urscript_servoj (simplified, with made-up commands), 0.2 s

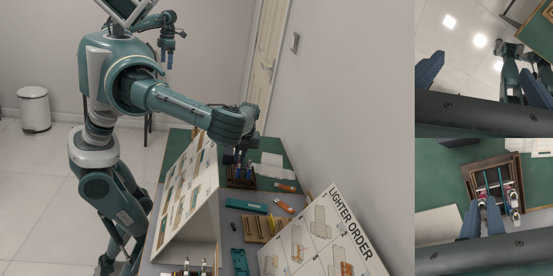R joints 88 60 -103 113 -94 67 -15, 425 -232 91, 7 17 -98, 93 -38 0, 10. L joints 108 89 -83 128 -74 109 -138, 298 366 281, 0 0 -100, 0 -100 0, 110. Torso joints 402. Base. Camera -126 -1148 708, 37 81 -46, 93 -36 11
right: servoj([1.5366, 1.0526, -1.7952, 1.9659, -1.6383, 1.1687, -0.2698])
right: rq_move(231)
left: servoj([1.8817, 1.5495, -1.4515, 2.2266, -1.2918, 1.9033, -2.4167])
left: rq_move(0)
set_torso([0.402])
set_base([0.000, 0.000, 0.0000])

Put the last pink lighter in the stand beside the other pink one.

right: servoj([1.5262, 1.0531, -1.7991, 1.9628, -1.6473, 1.1582, -0.2713])
right: rq_move(238)
set_base([0.000, 0.000, -0.0002])
